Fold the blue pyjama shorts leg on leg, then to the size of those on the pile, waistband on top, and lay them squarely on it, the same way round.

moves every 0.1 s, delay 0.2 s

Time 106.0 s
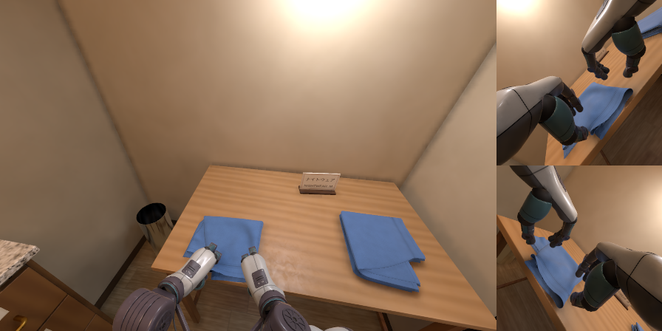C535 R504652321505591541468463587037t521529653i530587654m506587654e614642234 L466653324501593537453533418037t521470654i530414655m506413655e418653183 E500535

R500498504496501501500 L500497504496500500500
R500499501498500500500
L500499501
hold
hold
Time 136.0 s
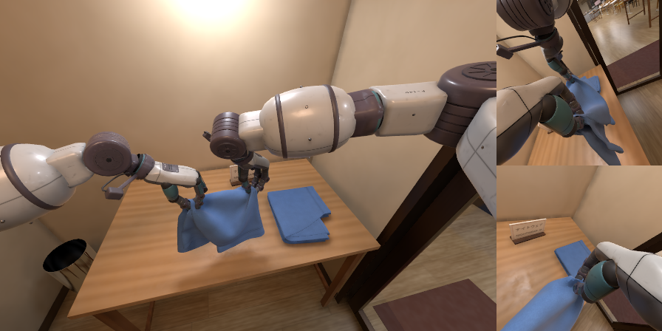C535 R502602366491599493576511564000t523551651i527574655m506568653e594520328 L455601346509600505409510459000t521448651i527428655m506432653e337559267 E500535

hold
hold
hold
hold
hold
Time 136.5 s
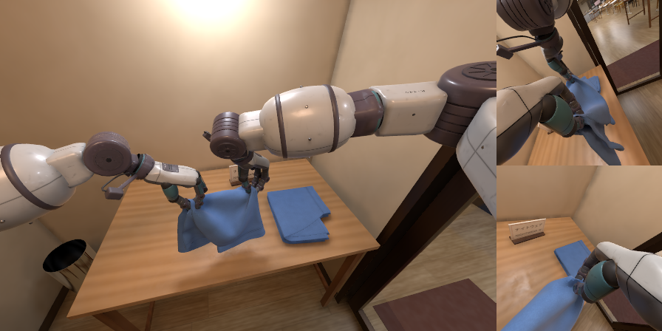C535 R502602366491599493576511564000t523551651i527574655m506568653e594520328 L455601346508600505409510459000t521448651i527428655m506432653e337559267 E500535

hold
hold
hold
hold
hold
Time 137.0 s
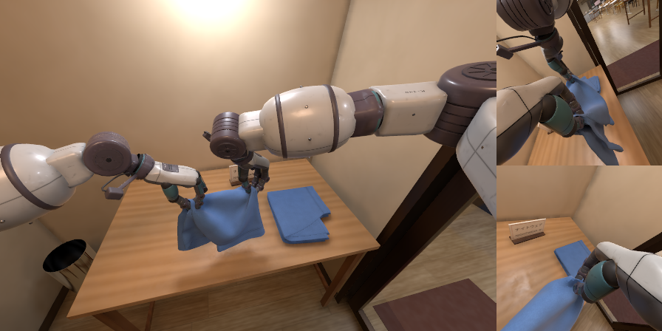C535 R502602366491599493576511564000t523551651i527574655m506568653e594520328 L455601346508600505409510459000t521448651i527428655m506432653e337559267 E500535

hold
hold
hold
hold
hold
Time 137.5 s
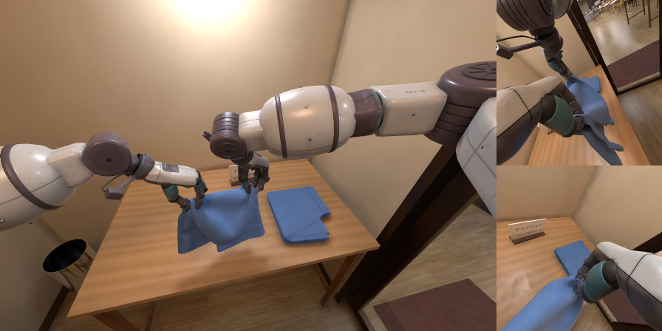C535 R502602366491599493576511564000t523551651i527574655m506568653e594520328 L455601346508600505409510459000t521448651i527428655m506432653e337559267 E500535

hold
hold
R502500501 L502500500
R504500503500499500500 L505500501500499499500
R507500506500497499500 L509500501499497499500
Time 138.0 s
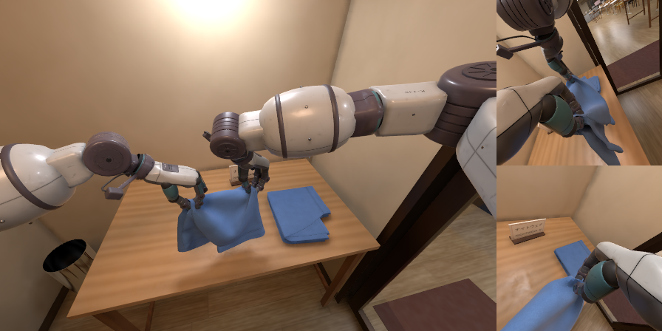C535 R502602366491599493576511564000t523551651i527574655m506568653e594520328 L455601346508600505409510459000t521448651i527428655m506432653e337559267 E500536

R510499509500496499500 L513499502499496498500
R513499511499495499500 L517499503499495498500
R516500514499494499500 L520500503499494498500
R518500516500492499500 L525500504499493497500
R521500518500492499500 L527500505498492496500
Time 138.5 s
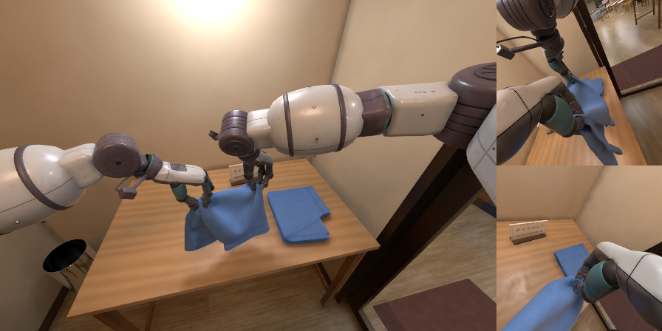C535 R507602370493599492572511569000t523551651i527574655m506568653e598520327 L462601347511599504413511453000t521448651i527428655m506432653e339561271 E500535

R522500520500491500500e519498490 L530500505498491496500
R523500521500490499500 L532500505498490496500
R523499520500490499500 L534500505499490495500
R524500521500490499500 L535501506499490495500e519512524
R523500521500490499500 L535501506498490496500
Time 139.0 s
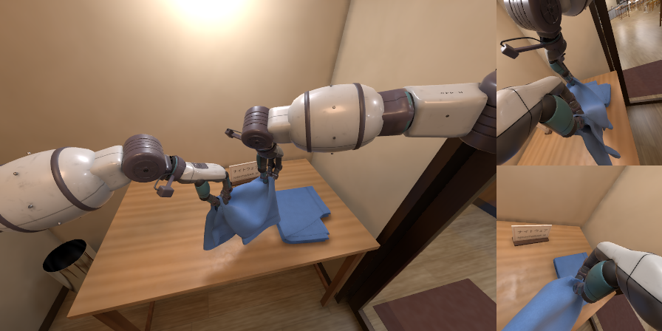C535 R518602380497599490559510580000t523551651i527574655m506568653e607520322 L478602350517598502423515438000t521448651i527428655m506432653e346566282 E500535

R523499521500490499500 L535500506498490496500
R522499520500490499500e514499491 L536500507499490495500
R522500520500490499500i502475490e513498491 L536500507499490495500
R522499520500490499500 L536500507498490496500
R522499519500490499500m500493496 L536500507498490496500
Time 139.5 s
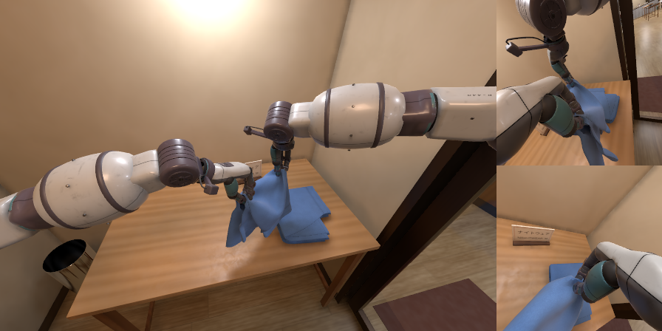C535 R530602391501599488544510589000t524551651i527574655m506568653e615521317 L497602353525597502437518425000t520448651i527428655m506432653e358574295 E500536

R522500519500490498500 L537501508499490496500
R522500519500490498500 L537500509499490495500e534516522
R521499519500490499500t501527488 L537500508499490495500
R521500518500489499500 L537501508498490496500
R521500517500489499500e509501493 L537501509498490496500
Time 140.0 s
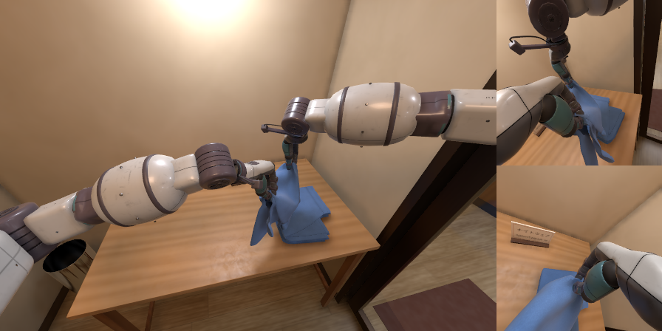C535 R542602401506599487526511596000t525551651i527574655m505567653e621522313 L517602358532595504453519414000t520448651i527428655m506432653e376583307 E500536

R521500517500490499500 L537500509499490496500
R520499517500490499500 L538500509499490496500
R520501517500490499500 L538501510498490496500e543513515
R520500516500490499500 L538501511498490495500e543510513
R520500516500490499500m501494497 L538501511499489496500e544510511
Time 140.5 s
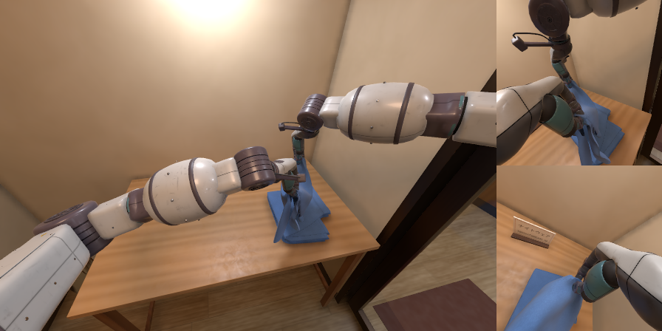C535 R554602411511599488507511599000t526551651i527575655m505567652e625524311 L538602363538592506471518406000t520448651i527428655m506432653e397591317 E500535

R520499516500490499500 L538501510499489496500e545510509
R520500515499490499500 L538501510498490496500e545509508
R520500514500490499500 L538501511498490496500e545507507
R519500514500490499500 L538501512499490496500e545506505
R519500513500490499500 L536501512499490496500e543505503
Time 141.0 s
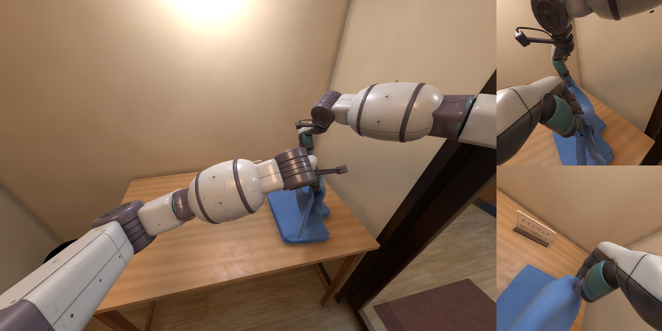C535 R565603420515598489489513598000t527552651i527575655m506566652e627526309 L558603369544589510491516402000t520448651i527428655m506431653e421596323 E500535

R518500512500491498500 L535501511499491496500e541503502
R517500511500491498500 L533500511499491496500e539502501
R515499511500492499500 L531500510499492496500e537501500
R514499510500493499500 L528500510499493497500e534500499
R513499508500493499500 L525501509499493497500e531498499
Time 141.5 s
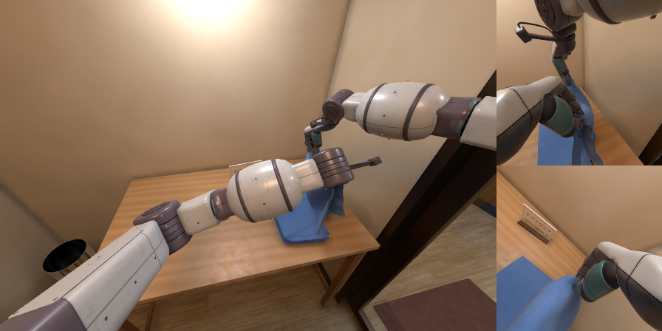C535 R575603426519598491472514595000t527552651i527575655m506566652e628528309 L578603376548586515509513401000t520448651i527428655m506431653e444598324 E500535

R511500507500494499500 L522501508499494498500e524490503
R510500506500495500500 L519500507500495498500e517482507
R508500505500496500500 L515499506500495498500e513482507
R506500504500497499500 L512500504499496498500e510486506
R503500502500498499500 L508501502e506488505
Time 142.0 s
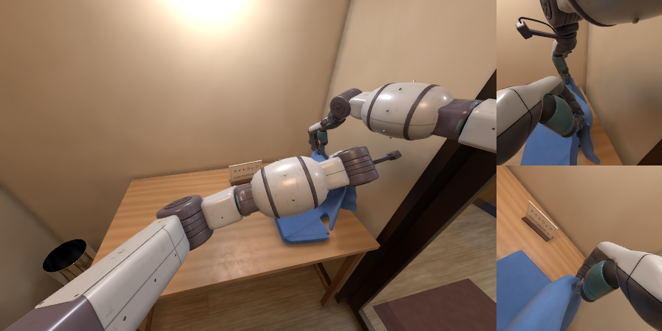C535 R581603431521598493461515591000t528552651i527575655m506566652e628530309 L590603381550584519520510403000t519448651i527429655m506431653e458594326 E500535

R502498501500498500500 L505499502500499500500e502489504
R501497501 Le501493503
R500500500
hold
hold
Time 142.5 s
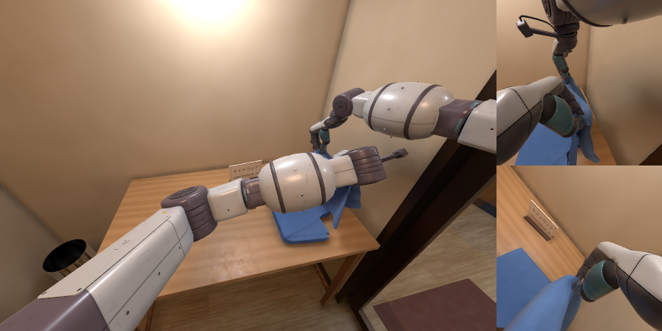C535 R583603432522597493458515590000t528552651i527575655m506566652e628531310 L593603382550584520524509403000t519448651i527429655m506431653e462588328 E500535

hold
hold
hold
hold
hold
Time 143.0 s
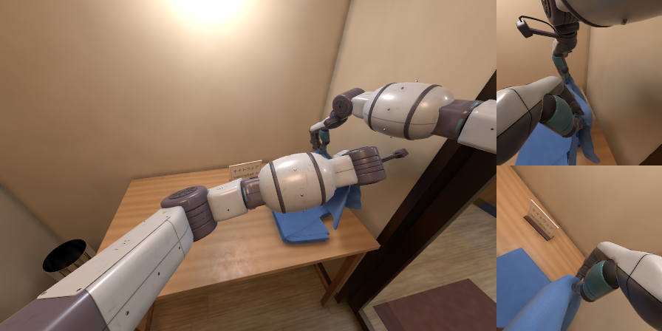C535 R583603431522597493459515590000t528552651i527575655m506566652e628531310 L593603382550584520524509403000t519448651i527429655m506431653e462588328 E500535

hold
hold
hold
hold
hold
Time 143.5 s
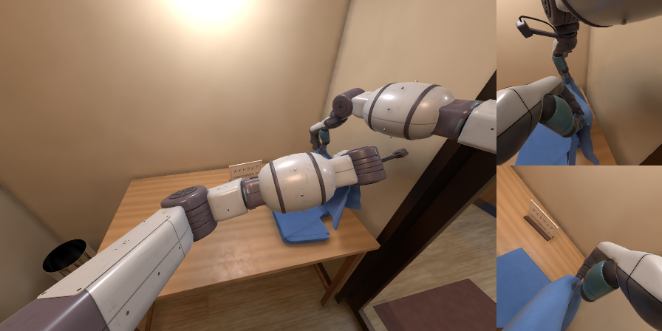C535 R583603431522597493459515590000t528552651i527575655m506566652e628531310 L593603382550584520524509403000t519448651i527429655m506431653e462588328 E500535

hold
hold
hold
hold
hold
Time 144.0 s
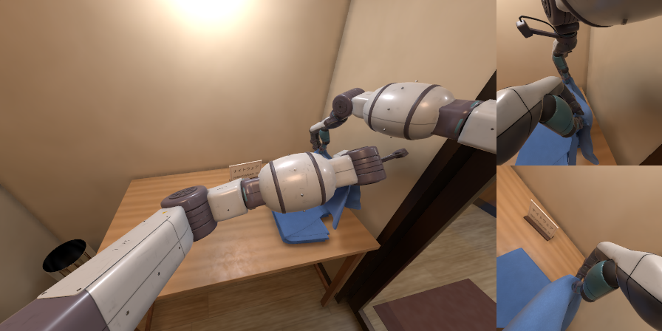C535 R583603431522597493459515590000t528552651i527575655m506566652e628531310 L593603382550584520524509403000t519448651i527429655m506431653e462588328 E500535

hold
hold
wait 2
R501500500 L501501500e499495501
R503502500 L503502500e499491503
R505504501 L505503501e500490504
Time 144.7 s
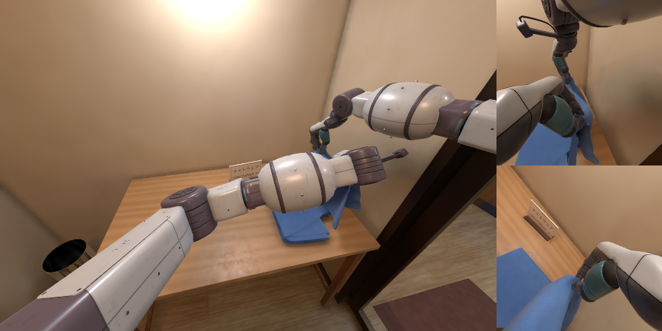C535 R583603431522597493459515590000t528552651i527575655m506566652e628531310 L593603382550584520524509403000t519448651i527429655m506431653e462588328 E500535

R507508501 L506508500e502491504
R508509502 L508509501e502487505
R508509502 L508509501500500499500e503483505
R508513501 L507512501e502482505
R506514501 L506513501e502484505
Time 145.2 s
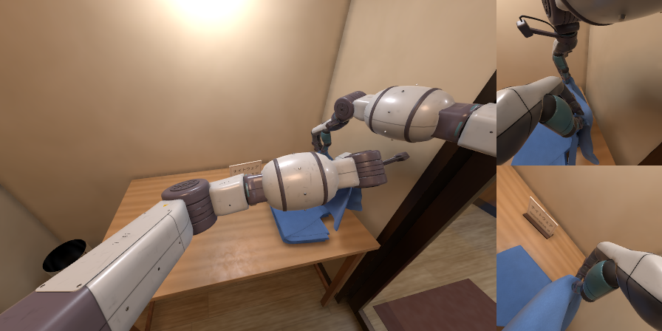C535 R586606432522597493459515590000t528552651i527575655m506565652e628533309 L596606382550584521524509403000t519448651i527429655m506431653e463582330 E500536

R504516500 L503515501e502494502
R501516500 L500516500e501503499
R498517500 L497518499499500501500e498507498
R494518499 L495518499e497509498
R492516498 L493516498500500501500e495508498
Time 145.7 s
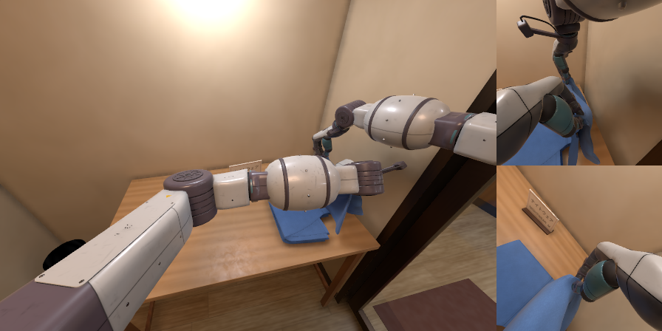C535 R589614433522597493459515590000t528552651i527575655m506565652e628536310 L599614383551584521524509403000t519448651i527429655m506431653e463577332 E500535

R490512498 L491512498500500502500e494504499
R488509497t498527488i502473490 L488509497499500503500e492502500
R485508496 L486508496499500503500
R482506497500500501500i500473489m501494497 L483506496499500503500e488508499
R480506497t497528487i497473489 L481505497499500504500e486508499
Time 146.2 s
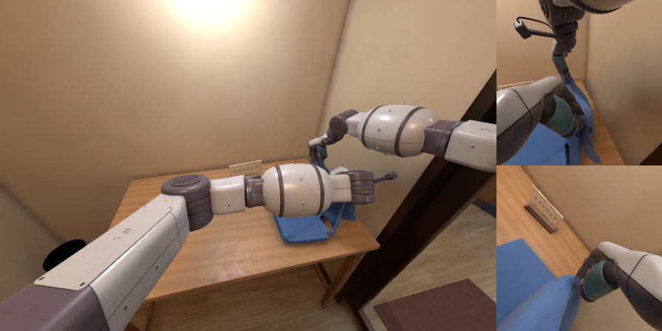C535 R584622432522597493459515590000t528552651i529575656m506565652e627539311 L594622382548586520524509403000t519448651i527429655m506431653e461581331 E500535

R481507496 L482506497499500504500e487505500
R482506496500500501500m500495498 L483506497499500504500e488501501
R484507497500500502500 L484508497499500504500e489500500
R485509497499500502500 L486509496499500504500e491500500
R486510497i503472489 L487510497499500504500e491501500
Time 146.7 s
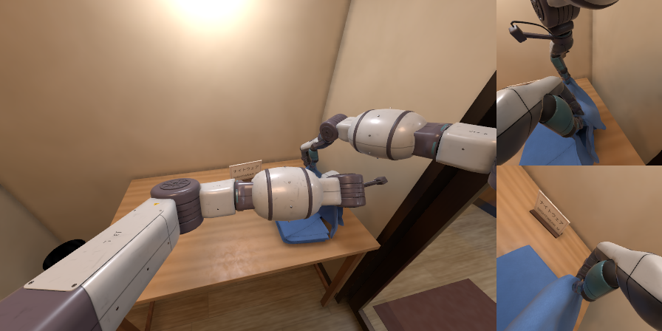C535 R575626430521598493459515590000t526552652i526575656m506564652e625540313 L585626380542589518523509403000t519448651i527429655m506431653e454583331 E500536

R486512497500500501500 L486512497499500504500e492502500
R486512497500500502500m500494497 L486512498499500504500e492502500
R486511497t498529487i490477490 L487511497499500503500e492501500
R486512497500500502500 L487512497499500504500
R486512497i491477490 L487512497499500504500
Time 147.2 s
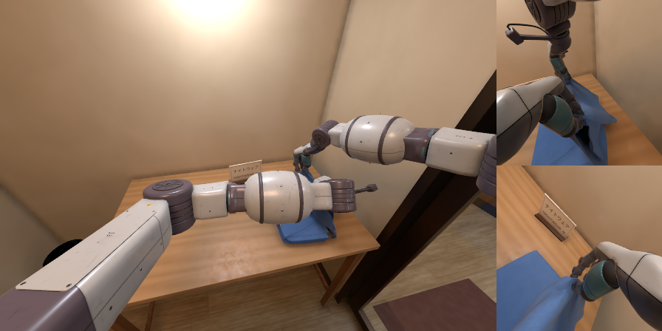C535 R567632428518598492458515590000t527552652i541570655m506564652e622543314 L577632379535592517522510403000t519448651i527429655m506431653e449584331 E500536

R487513497500499501500i497473489 L487513497499500504500
R487513497500499501500i498472488 L488513498499500504500
R487513498500500502500m501494497e494504504 L488513498499500504500
R486512498t501529486i487480491m501493497 L487513497499500504500
R487512497500500502500 L487513497499500504500
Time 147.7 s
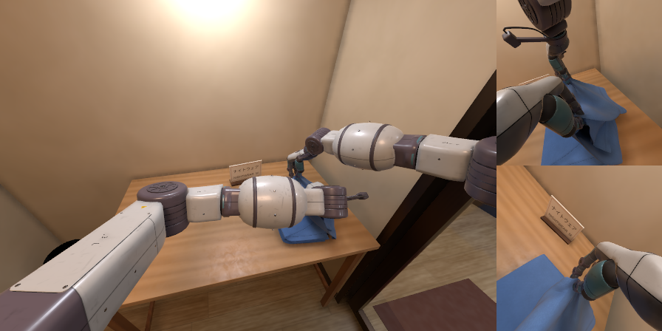C535 R559639427516598492457514589000t525553652i542567655m505564652e620547316 L570639377529594516521510403000t519448651i527429655m506431653e445586330 E500535

R486513497499500502500 L487512497499500504500e494500500
R486513497499500502500i495474489 L488511497499500504500e495499501
R486511498500500502500t503528487 L488511498499500504500e495500500
R488512497500500502500i500470487 L487513498499500504500e495502499
R488511497i506467487m501496498 L488511498499500504500e495501499
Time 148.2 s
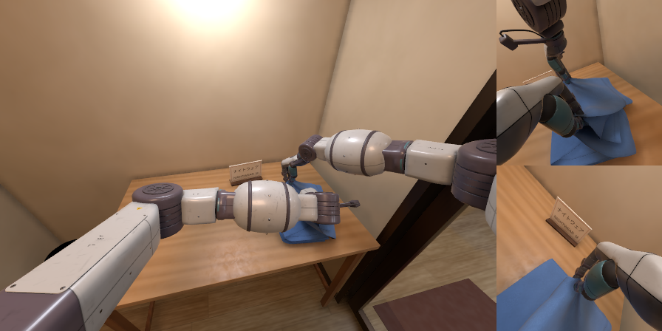C535 R552646425512599491457514589000t523554651i529575657m505563652e616550318 L563645376522596515521510403000t519448651i527429655m506431653e442586330 E500535

R488511497500500502500 L489511497499499504500e496502499
R488510498500500502500 L489511497499499504500e497502499
R490510498m501496498 L490510498499500504500e496501499
R491509498500500501500 L492508499e497500499
R492508498500500502500 L493507499499500502500
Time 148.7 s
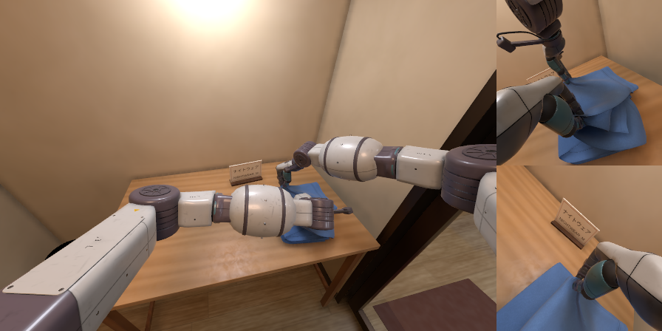C535 R546652424509599491457512589000t527555652i526577657m506561651e614554320 L556652374515598513521510403000t519448651i527429655m506431653e439588329 E500535

R493507498 L493507498499500503500
R495505499 L494506499
R495504500 L496505499500500502500
R496503500 L497503499
R498502499500500501500 L498501500
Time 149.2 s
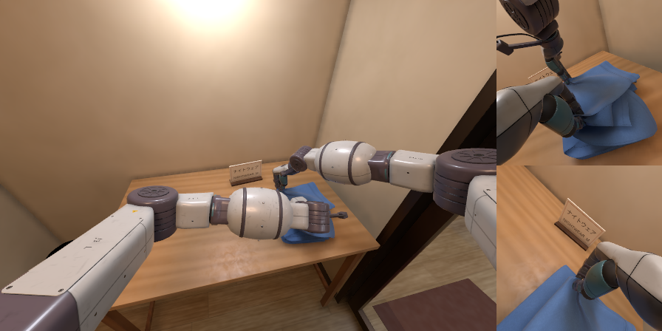C535 R541656423507599491456512589000t527555652i526577657m506561651e612556320 L552656374511599512520510402000t519448651i527429655m506431653e438588329 E500535

hold
R500500500
hold
R499500500
hold
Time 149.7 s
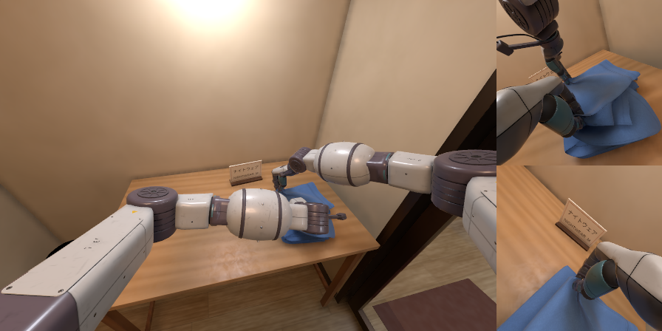C535 R540657423507599491456511589000t527555652i526577657m506561651e611557321 L551657374509599512520510402000t519448651i527429655m506431653e438589329 E500535

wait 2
R498500500 L498500499
R497500500 L497500499500500501500
R495500499 L495500499500500502500
R493500499499500500500 L494500499499500502500
R492501499499500501500 L492501499499500503500
R493502499 L492502499500500503500
R494502498 L493502499500500503500
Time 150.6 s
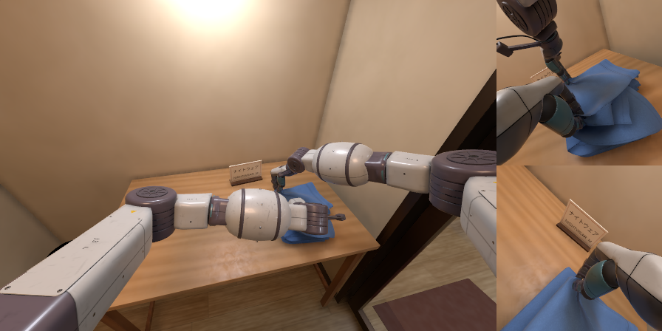C535 R538657423507599490456512589000t527555652i526577657m506561651e610557321 L549657373508599512519510402000t519448651i527429655m506431653e437588329 E500536

R493502498 L494502499499500503500
R493503499 L494502499499500503500
R493503499 L494503499499500503500e499497502
R493503499500500501500e496499503 L494504499e499497502
R494504499 L494504499500500502500
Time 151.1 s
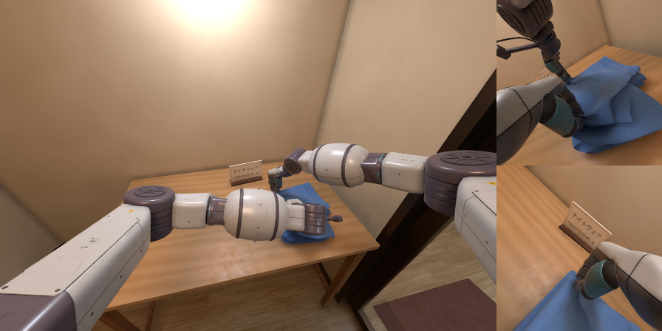C535 R535658422506599490456512589000t527555652i526577657m506561651e609558322 L545658373502599511519510402000t519448651i527429655m506431653e436588329 E500535

R494505499 L495504499499500503500
R494506498 L496505499499500503500
R496505499 L497504499
R498505499 L497503500
hold
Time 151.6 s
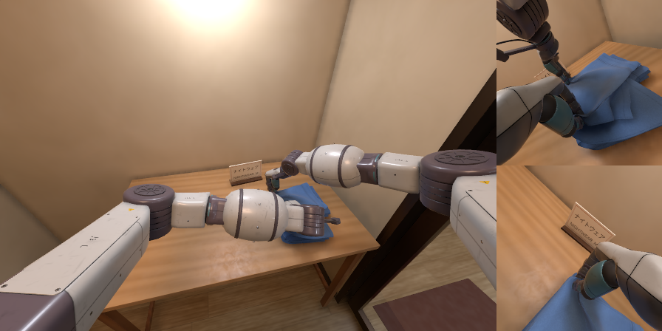C535 R532660422505599490456511589000t527555652i526577657m506561651e607558323 L542660372498599510518510402000t519448651i527429655m506431653e435587330 E500535

hold
R499503500 L500501500500500501500
hold
hold
hold
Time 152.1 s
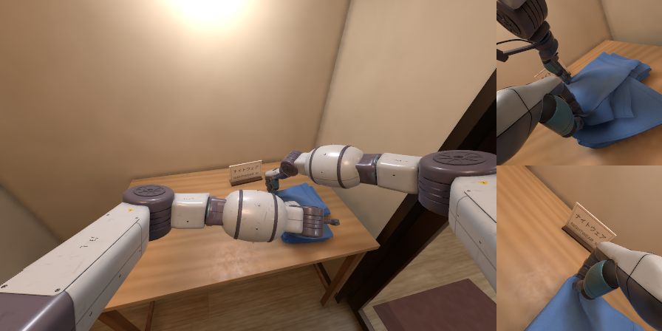C535 R531660422505599490456511589000t527555652i526577657m506561651e607559323 L542661372497599510518510402000t519448651i527429655m506431653e435587330 E500535

hold
hold
hold
hold
hold
hold
L499501501
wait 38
R500503500500501500500t499526488i503469488 Lt506474489i502521491
Rt497516493i503476491m501500500 L500500500499500499500t504485495i502514495m500504498
R500502501501502501500t495498499i503489496m500508502 L500500499498500499500t502503500i501501498m500497500
R499501501502502502500t494494501i501492497m500507503 L500500498497499499500t501507502i500499500m500498501
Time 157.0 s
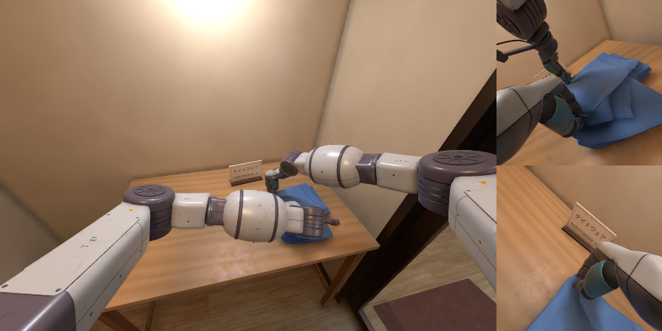C535 R531660422505599490456511589000t527554652i527577657m506561651e606559323 L542661372497599510518511402000t520448651i529429655m506431653e435587330 E500535

R500501501503502501500t493491501i500495497m499511503 L500500498497499499500t501512502i500495500m500494501
R501500502503502501500t495494501i500496498m499508502 L500499498498500500500i500496501m500496501
R501500502502502501500t496492500i500501499m500509501 L501499498498500500500t500509500i500494500m500494500
R501499502502502501500t498495500i500501499 L501499498497500499500t500501500i500499500m500499500
R500499502503502502500t499493500i499505500 L501500497497500499500t500502500i500497500m500497500
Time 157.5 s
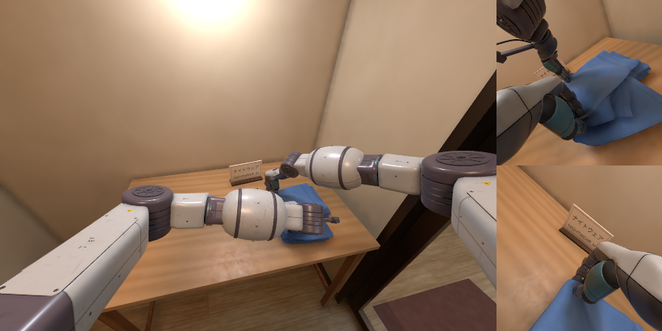C535 R531660422503600494459507591007t521544653i530572654m506572655e608559322 L542660371498600506519506402014t522459653i530425654m506425655e435588329 E500536

R500499502503502502500m500499500 L500499498497500499500
R500499501502502501500t501496500i500506501m500502499 L500499498t500505500i500494500m500495500
R500498502502502501500t502496500i500507501m500506500 L500499497498500499500t500507500i500492500m500492500
R499500506t502496500i500507501m500507500 L501500494t500507500i500493500m500493500
R498501509501501500500i500505500 L502501491
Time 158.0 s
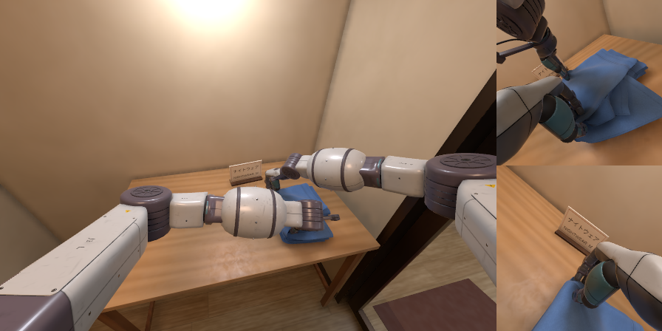C535 R531659424501600498463502593021t520536653i529577654m506577655e609559321 L542660369500600501519501402023t522464653i530420654m506420655e434588329 E500535

R497501513 L503501488e503500501
R497501515e487500507 L503501485e503500501
R496501516e486500507 L503500484
R497500515e487501506 L503500485
R497502512 L503501486
